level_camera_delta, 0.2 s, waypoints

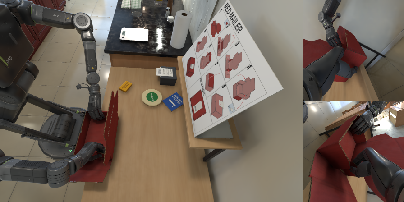R -197 793 213, 52 85 6, 2 -8 100, 0, tips 14 40 124, 18 53 125, 4 52 124, -12 50 119, -28 52 109. L -251 826 441, 31 91 -27, 14 23 96, 13, tips 16 -38 122, 21 -66 125, 4 -65 124, -12 -64 121, -28 -65 109. Base. Camera 1647, 6 82 56, 100 -7 0

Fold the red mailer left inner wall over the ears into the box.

R500500500500500500500t500520491i502482491m500496498r500495498l500500500 L499500500499500500487t502482493i499511497m500504498r500501499l500501500 B500500500
